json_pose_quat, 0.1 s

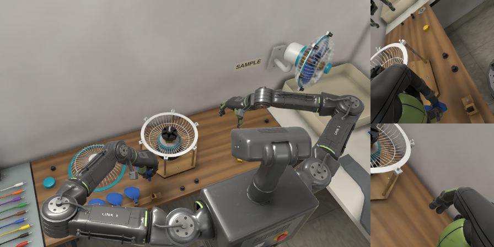R 473 -212 175, 0 1 -100, 94 33 0, 79, tips 15 0 125, 23 94 126, 6 94 126, -10 40 66, -21 39 60. L 371 194 124, -4 -1 -100, -9 100 0, 0, tips 15 -37 124, 16 -57 125, 7 -44 69, -10 -40 61, -21 -39 55. Base. Camera -281 403 1222, 58 -31 -76, -41 -91 6
{"right": {"position": [0.473, -0.212, 0.175], "rotation": [0.003, -0.577, -0.817, -0.003], "gripper": 0.079, "thumb": [0.015, 0.000, 0.125], "index": [0.023, 0.094, 0.126], "middle": [0.006, 0.094, 0.126], "ring": [-0.010, 0.040, 0.066], "little": [-0.021, 0.039, 0.060]}, "left": {"position": [0.371, 0.194, 0.124], "rotation": [0.022, 0.046, -0.999, 0.002], "gripper": 0.000, "thumb": [0.015, -0.037, 0.124], "index": [0.016, -0.057, 0.125], "middle": [0.007, -0.044, 0.069], "ring": [-0.010, -0.040, 0.061], "little": [-0.021, -0.039, 0.055]}, "base": [0.000, 0.000, 0.000]}

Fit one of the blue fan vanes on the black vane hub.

{"right": {"position": [0.475, -0.215, 0.175], "rotation": [0.000, -0.575, -0.818, 0.001], "thumb": [0.015, -0.001, 0.125], "index": [0.023, 0.093, 0.126], "little": [-0.022, 0.039, 0.059]}, "left": {"position": [0.410, 0.190, 0.171], "rotation": [0.018, 0.094, -0.995, 0.003], "thumb": [0.016, -0.050, 0.120], "index": [0.018, -0.045, 0.121], "middle": [0.007, -0.044, 0.067], "ring": [-0.010, -0.040, 0.059], "little": [-0.021, -0.039, 0.054]}}
